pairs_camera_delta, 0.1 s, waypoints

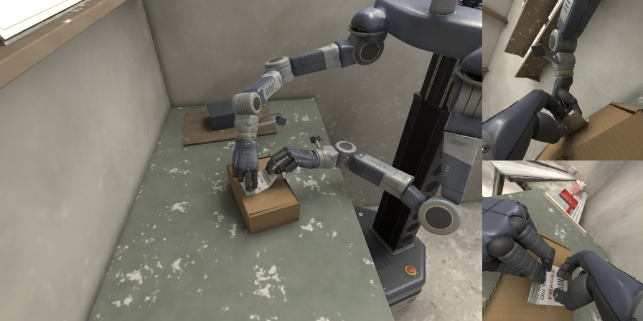R 30 66 904, 1 77 63, -3 63 -77, 22, tips 15 28 124, 23 64 125, 6 66 125, -10 40 66, -21 39 60. L 93 32 904, -79 58 19, 55 54 64, 0, tips 14 -40 123, 23 -55 125, 6 -55 124, -11 -43 56, -22 -42 51. Base. Camera 1575, -9 -76 -64

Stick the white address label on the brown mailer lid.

R: position x=+2 y=+2 z=+3 rotation rx=+0.5 ry=+0.2 rz=-0.3 grip=+1 thumb thumb_x=+0 thumb_y=+0 thumb_z=+1 index index_x=+1 index_y=+5 index_z=+1 middle middle_x=+0 middle_y=+0 middle_z=+0 ring ring_x=+1 ring_y=+0 ring_z=+0 little little_x=+0 little_y=+0 little_z=-1 | L: position x=-1 y=-1 z=-1 rotation rx=+0.0 ry=+0.0 rz=+0.0 grip=+10 thumb thumb_x=+0 thumb_y=+7 thumb_z=+0 index index_x=+0 index_y=-7 index_z=+0 middle middle_x=+0 middle_y=-7 middle_z=+0 ring ring_x=+0 ring_y=+1 ring_z=+1 little little_x=+1 little_y=+1 little_z=+1 | base forward=+0 left=+0 turn_left=+0.0
